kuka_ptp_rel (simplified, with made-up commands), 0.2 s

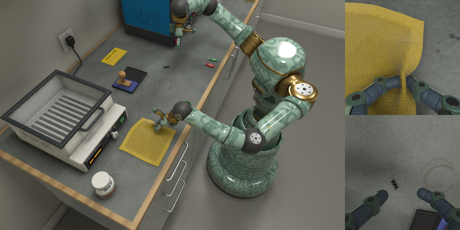R joints 139 55 -100 95 114 -110 -22, 399 -239 1001, 0 -1 -100, 44 90 0, 26, tips 0 -19 96, 0 18 96. L joints 92 25 -69 74 73 -68 97, 592 37 865, 47 -38 -80, -64 -77 0, 0, tips 0 6 94, 0 -5 93. Torso joints 211. Camera 699 569 1629, -19 -58 -79, -95 32 -1

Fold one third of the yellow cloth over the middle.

R: GRIP(26.0)
L: PTP_REL {A1 -0.23, A2 -0.27, A3 -0.56, A4 5.58, A5 -2.42, A6 -1.11, A7 6.14}
L: GRIP(0.0)
L: SET_thumb({thumb_x 0.0, thumb_y 5.2, thumb_z 4.1})
L: SET_index({index_x 0.0, index_y -7.9, index_z 7.1})
